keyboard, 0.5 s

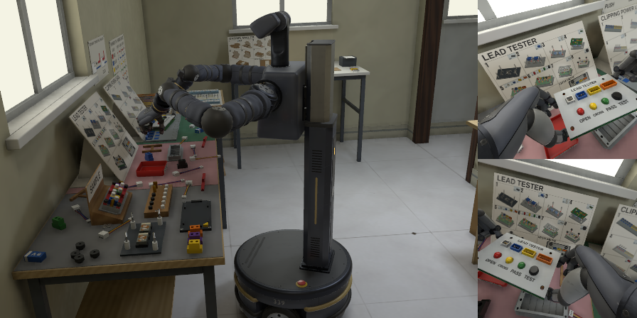R -328 503 1860, -3 91 -42, -100 0 9, 30, tips 15 16 125, 15 78 126, 6 43 75, -10 40 66, -22 39 60. L -346 503 1687, 5 91 42, 99 0 -11, 30, tips 15 -16 124, 15 -78 126, 6 -44 74, -10 -40 66, -22 -39 60. Base. Camera 659, -1 35 94, 100 4 0

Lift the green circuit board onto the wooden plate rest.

R> index 0 0 -1 B 0 0 1.7
